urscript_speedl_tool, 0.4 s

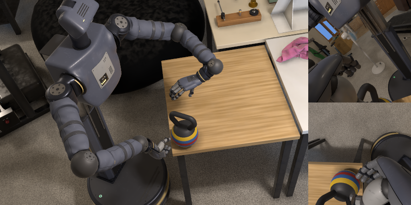R -145 1441 968, 56 37 74, -19 93 -32, 34, tips 15 22 124, 21 71 125, 4 71 125, -13 72 122, -28 74 109. L -68 1360 1193, -36 93 -9, 91 37 19, 80, tips 15 1 124, 21 -94 125, 4 -94 125, -12 -95 121, -28 -96 107. Base. Camera 1640, -11 76 64, 99 14 0

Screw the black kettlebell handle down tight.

halt
